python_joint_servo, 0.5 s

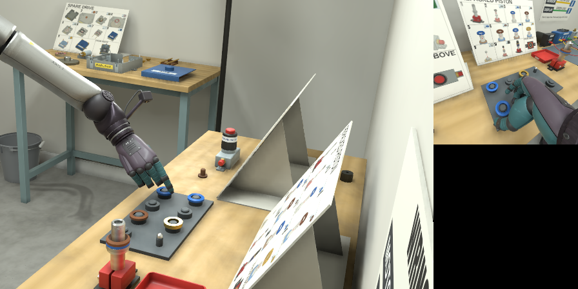R joints -35 56 -47 92 -20 35 144, 631 -116 47, 52 -19 -83, -32 -95 1, 41, tips 15 8 125, 15 85 125, 6 43 74, -10 40 66, -21 39 60. Torso joints 663. Base. Camera -58 -939 536, 68 65 -34, 71 -70 8
arm.servo_j([-0.620, 0.975, -0.818, 1.601, -0.341, 0.609, 2.507])
arm.gripper.move(0.041)
arm.move_thumb(0.015, 0.008, 0.125)
arm.move_index(0.015, 0.085, 0.125)
arm.move_middle(0.006, 0.043, 0.074)
arm.move_ring(-0.010, 0.040, 0.066)
arm.move_little(-0.021, 0.039, 0.060)
torso.move(0.663)
base.move(0.000, 0.000, 0.000)

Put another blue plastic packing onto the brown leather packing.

arm.servo_j([-0.618, 1.018, -0.813, 1.599, -0.329, 0.583, 2.529])
arm.gripper.move(0.032)
arm.move_thumb(0.015, 0.013, 0.125)
arm.move_index(0.015, 0.075, 0.125)
arm.move_ring(-0.010, 0.041, 0.065)
arm.move_little(-0.021, 0.039, 0.059)
